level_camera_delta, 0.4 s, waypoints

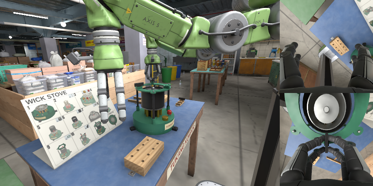R 73 159 857, 1 100 0, -100 1 3, 2, tips 19 -8 146, 18 10 146, -18 9 146, -18 -9 146. L -76 129 343, 0 100 0, -20 0 98, 126, tips 18 83 141, 18 -82 142, -18 -82 142, -18 83 142. Base. Camera 1186, -1 28 96, 100 4 0

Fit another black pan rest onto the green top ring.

R500500500500500500506t500497500i500503500m500503501r500497501 L500500500500500500500t500500500i500499500m500500500r500500500 B500500500
